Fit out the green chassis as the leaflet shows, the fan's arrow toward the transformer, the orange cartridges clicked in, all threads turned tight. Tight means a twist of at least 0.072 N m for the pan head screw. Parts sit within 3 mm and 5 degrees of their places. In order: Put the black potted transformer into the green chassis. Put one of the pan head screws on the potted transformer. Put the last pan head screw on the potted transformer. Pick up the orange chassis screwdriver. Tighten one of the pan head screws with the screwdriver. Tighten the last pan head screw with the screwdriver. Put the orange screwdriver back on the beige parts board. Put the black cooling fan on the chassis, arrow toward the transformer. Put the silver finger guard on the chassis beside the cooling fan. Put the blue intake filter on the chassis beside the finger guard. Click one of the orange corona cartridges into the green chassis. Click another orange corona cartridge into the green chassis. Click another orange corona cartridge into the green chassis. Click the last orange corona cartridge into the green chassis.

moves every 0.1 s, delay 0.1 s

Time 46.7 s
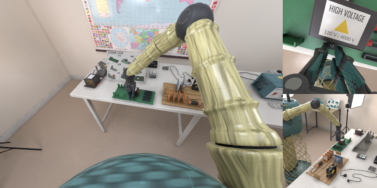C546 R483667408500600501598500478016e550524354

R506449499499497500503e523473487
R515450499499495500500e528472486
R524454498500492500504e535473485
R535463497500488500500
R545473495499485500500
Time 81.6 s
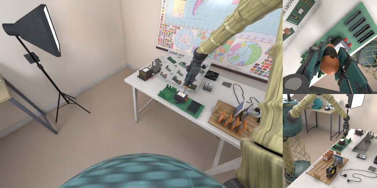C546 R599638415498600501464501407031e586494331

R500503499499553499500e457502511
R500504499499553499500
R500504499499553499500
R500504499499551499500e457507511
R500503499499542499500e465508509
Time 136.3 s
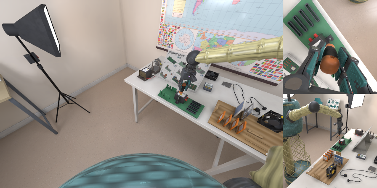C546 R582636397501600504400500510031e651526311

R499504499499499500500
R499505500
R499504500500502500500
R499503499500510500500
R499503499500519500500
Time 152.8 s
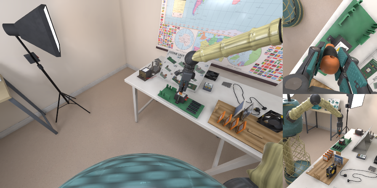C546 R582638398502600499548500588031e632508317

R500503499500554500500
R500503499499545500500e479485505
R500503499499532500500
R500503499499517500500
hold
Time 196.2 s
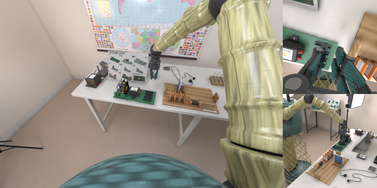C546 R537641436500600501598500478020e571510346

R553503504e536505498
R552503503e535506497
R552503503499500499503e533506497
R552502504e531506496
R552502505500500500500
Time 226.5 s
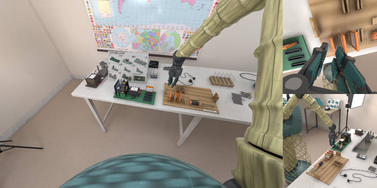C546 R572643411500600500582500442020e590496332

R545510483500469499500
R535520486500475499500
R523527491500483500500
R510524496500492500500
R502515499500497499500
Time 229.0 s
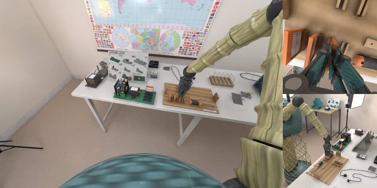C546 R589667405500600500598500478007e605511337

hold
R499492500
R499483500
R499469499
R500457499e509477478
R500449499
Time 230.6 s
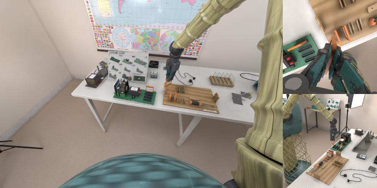C546 R553628413501600500548499412007e567487328

R446502513501536501500
R445503513501537501500
R448508511500535500500
R460523509500527500500e455521510
R472538507501519500500e471527517
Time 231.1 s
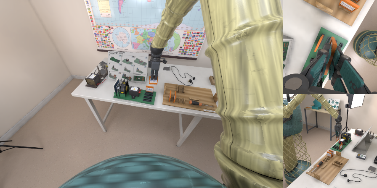C546 R526633420501600500486500401007e536494332

R487546504501510501500e485527520
R498546501e495525519
R501538499e500522517
R501528499e500517512
R500519500e500512508
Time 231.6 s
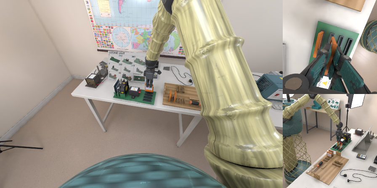C546 R522655421500600500477500403007e531507341

R500513499e500508505
R501507500e500504503
R501503500e500502502
R500501500e500501501
hold
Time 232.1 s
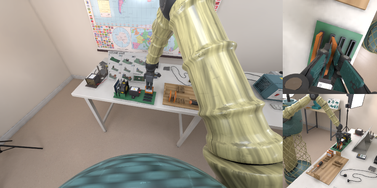C546 R522659421500600500478500403007e531510343

hold
hold
R500500499
R500502499
R500504499
R501504500500501499500
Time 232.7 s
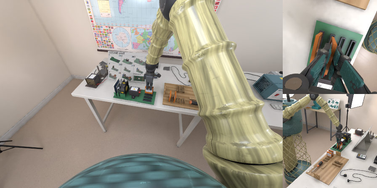C546 R522660420500600500478500403007e531510343

R501504500
R500505499
R500505499
R500505500
R500505500
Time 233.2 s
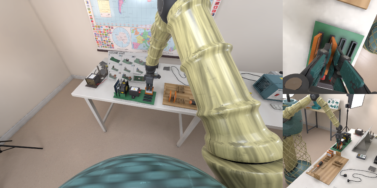C546 R522663420501600500477501403007e530512344

R500506500
R500507499
R500507500
R501508500
R501508500
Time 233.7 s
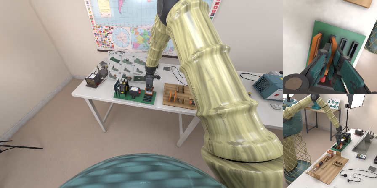C546 R522665421501600500477501403007e530514345

R501510499
R500511499
R500512500
R500501500500500500500
hold
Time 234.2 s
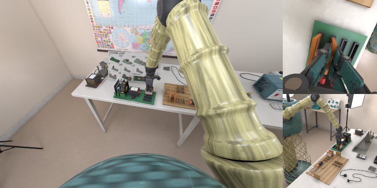C546 R522666421500600501477501403007e530514346

hold
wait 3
R500500500
hold
hold
hold
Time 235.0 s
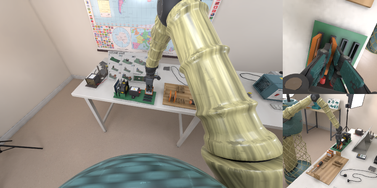C546 R522666420500600501477501403007e530514345

R500500500500500500510
hold
hold
hold
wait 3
R500495500
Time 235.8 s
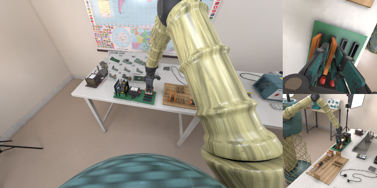C546 R522666421500600501477501403017e530514345

R500489499499500500500
R502477498499498499500
R506466498500494499500
R516461496500486500500
R527461493499479500500
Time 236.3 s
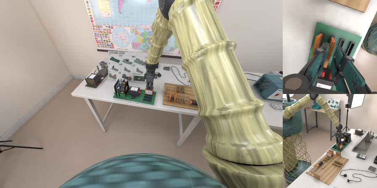C546 R524655420501600501484501401017e534504340

R536469492499472500500
R540480491499468500503e554481492
R542487490499466500500e558487494
R542490490499466500500
R541491490499466500500
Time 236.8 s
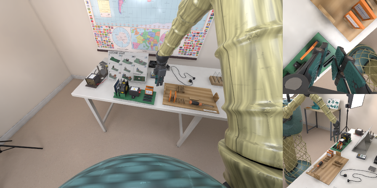C546 R545642415501600500539500408020e561494334

R541492489499466500500
R541492490499466500500
R542494490499466500500
R541505490499467500500
R538517490500469500500e548514497
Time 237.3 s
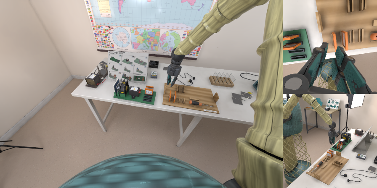C546 R568638410500600500587499451020e590493329

R528529493500477499500e534519505
R516535497500487499500e516521513
R505530498500494500500e503517513
R500519499500498500500e498511509
R499508499e497505505
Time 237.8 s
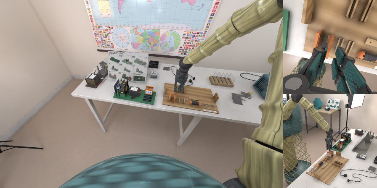C546 R578653407500600499598499479020e599503333

R500502499e499502502
hold
hold
R499503501
R499507500
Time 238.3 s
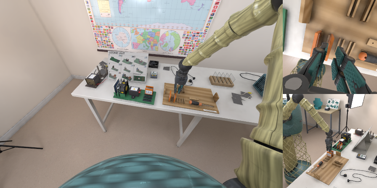C546 R578655407501600499598499479020e599504334

R498512500501501500500
R499516501
R499518501
R499517500
R499513500
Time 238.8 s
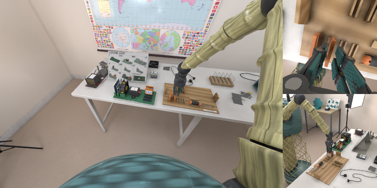C546 R578663407501600500598499478020e597508339

R499510500
R499507499
R500505499
R500503500
hold
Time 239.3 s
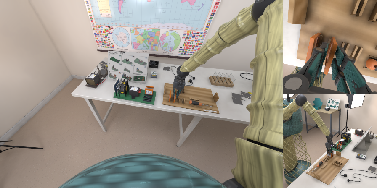C546 R578668407501600500598499478020e597511341

hold
R499499499500500500480
hold
hold
R500500500
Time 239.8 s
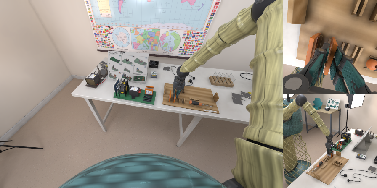C546 R578668407501600500598499478007e596511341

hold
hold
R500493500
R500485500
R499470499e507483486
R499458499
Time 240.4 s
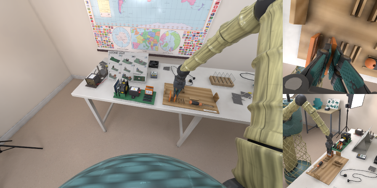C546 R578663407501600500598499478007e598507337

R500449499
R499446499
R494446500500504500500
R487450501500510500500e492474478
R473465502499521500500
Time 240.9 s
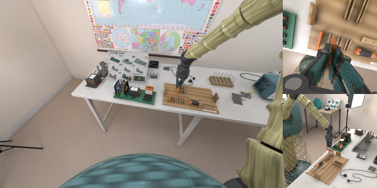C546 R576636407500600501597500474007e598491324

R460482504499531500500
R453494505500535500500
R452499504500536500500
R453501503500536500500e444497506
R455501503501536501500
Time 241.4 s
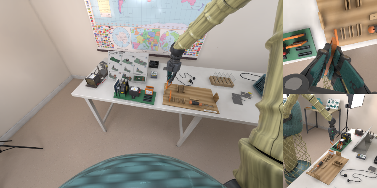C546 R554628409501600500565499424007e569485326

R454501503501536501500
R453502503500536500500
R453504504500536500500
R455509504501534500500
R465524502501527501500e459517508
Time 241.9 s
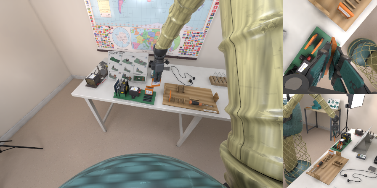C546 R529630411501600500502500400007e536488326

R476539502500520501500e473524516
R489546502500511501500e486527521
R497545501e494526520
R500537500e499521517
R501527499e500516513
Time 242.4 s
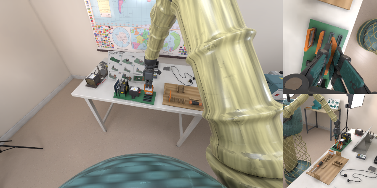C546 R519651412500600500477500403007e528501335

R501518499e500511508
R500513499e500508506
R500507500e500504503
R500502500e500502502
R500501499e500501501
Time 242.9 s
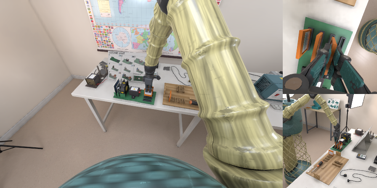C546 R520659412500600500477500403007e528505339

hold
hold
hold
R500500500
R500502500
R500504500
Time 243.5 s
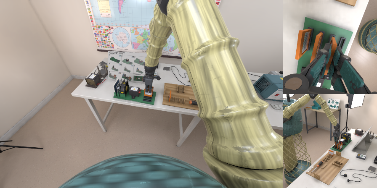C546 R520660412500600500477500403007e528506339

R500505500
R500504500
R500504500501500499500
R500504500
R499505500
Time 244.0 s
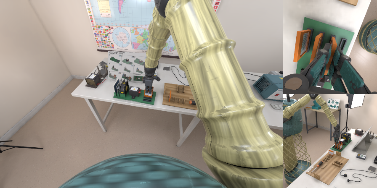C546 R520663412501600501477501403007e526508340

R500505500
R500505500
R500505500
R500507500
R500508500
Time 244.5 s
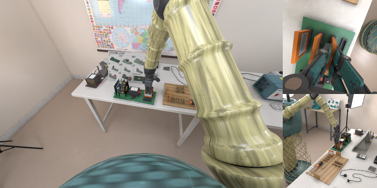C546 R520665412501600501477501403007e526509341

R500508500
R500509500
R500510500
R500512500
R500510500
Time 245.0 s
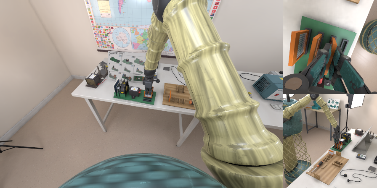C546 R520667412501600501477501403007e526511342

R500501500
hold
hold
hold
hold
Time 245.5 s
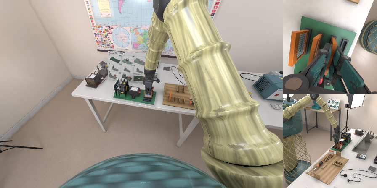C546 R520666412501600501477501403007e526510342

hold
R500501500500500500510
hold
hold
hold
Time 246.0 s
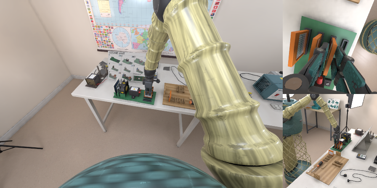C546 R520667412501600501477501403017e526510342

R500499500
hold
R500497500
R500491500
R501481500500498500500
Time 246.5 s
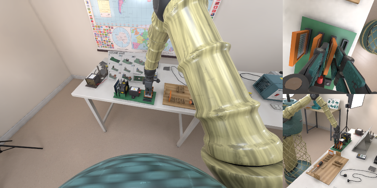C546 R520665412501600501477501403017e526509341

R504470499500495500500
R512463499500489500500
R522461498499480500500
R529466498499473500500
R534475499499469500500
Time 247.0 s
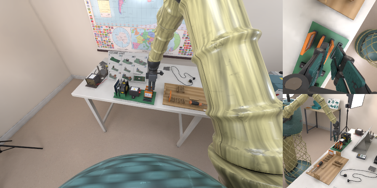C546 R529647411500600501506501400017e538496334

R535484498499467500503e551488497
R535489498499467500500e552492498
R535491498500467499500e551495497
R535491498500466499500e550497496
R534493498499466500500e549499496
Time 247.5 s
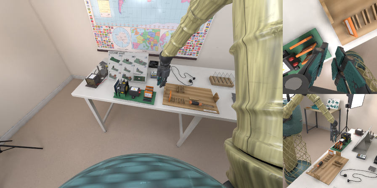C546 R548640410500600501564500423020e566492332

R535496498499467500500e548502496
R535504498500468500500e546508498
R533514498500468500500e544514501
R527524498500474499500e534520508
R517533499500483499500e519522513
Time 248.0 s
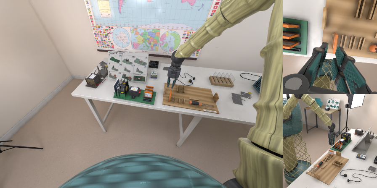C546 R566645409500600500596500472020e590497333

R507532500500492500500
R502523500500497500500
R500511500
hold
hold
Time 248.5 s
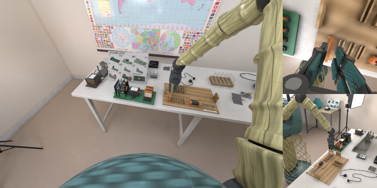C546 R568655410500600500598500480020e592504337

hold
hold
R499504499
R498510499
R498517499500501499500
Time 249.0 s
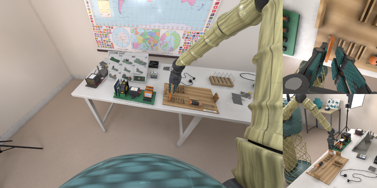C546 R568657409500600500598500479020e591505338

R499521500
R499519500
R499515500
R500510500500500500500
R500508500
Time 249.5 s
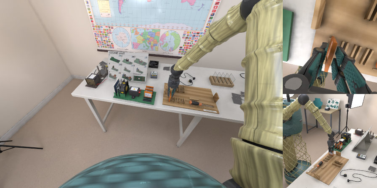C546 R568667409501600500598499479020e588510343

hold
hold
R500499499500500500480
hold
hold
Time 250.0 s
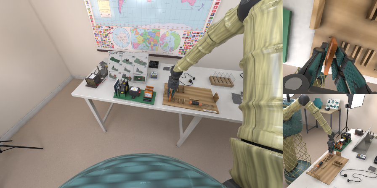C546 R568668409501600500598499479007e588511344

hold
hold
hold
R499493500
R499485500
R499471500
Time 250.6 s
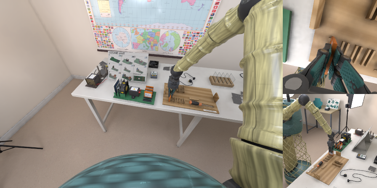C546 R568666409501600500598499479007e588509342

R500459499e510477480
R500449499e512472475
R499446499500501500500
R495446499500505500500
R488451499499510500500
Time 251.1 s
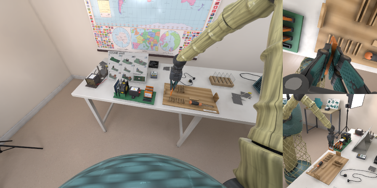C546 R567642409501600501597499477007e591494329

R476464498499520500500
R465481496500530500500e460482494
R460493496500535500500e451487498
R459499496500536500500e448492500
R460501495500536500500
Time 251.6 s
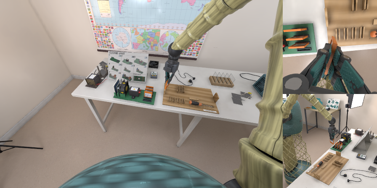C546 R552628407501600500575499434007e570485325

R461501494501536501500
R460501495501536501500
R460502495500536500500
R460505495500536500500
R461510495500534500500
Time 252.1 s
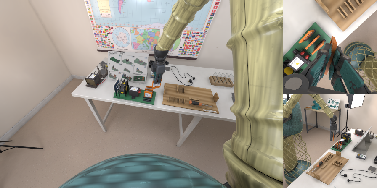C546 R530629405501600500516500401007e539484323

R469525496500528500500e460515505
R478539498501520501500
R489546500501510501500
R498544500
R500536499
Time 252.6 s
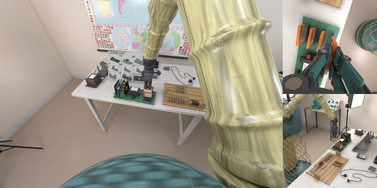C546 R517647403500600500477500403007e525496330

R500527499500500500500
R500518500
R500512500
R500507500
hold
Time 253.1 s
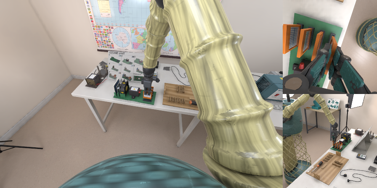C546 R517659403500600500477500403007e524502335

R500501499
hold
hold
hold
R501500500
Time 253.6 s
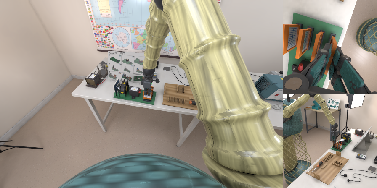C546 R517660403500600500477500403007e524502335

R501502500
R501504499501500500500
R501504499
R500504500
R500505500
